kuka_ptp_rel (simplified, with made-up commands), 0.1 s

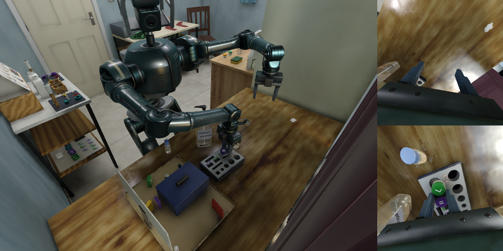R joints 84 6 -99 77 -94 80 -3, 466 33 69, 0 -1 -100, 97 -24 0, 28. L joints 102 56 -94 97 -83 95 159, 476 297 234, 0 0 -100, 88 47 0, 78. Torso joints 347. Base. Camera 799 -509 744, -56 52 -65, 71 71 -5

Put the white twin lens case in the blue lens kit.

R: PTP_REL {A1 -0.11, A2 -0.04, A3 -0.03, A4 0.03, A5 0.01, A6 -0.06, A7 -0.93}
R: GRIP(25.4)
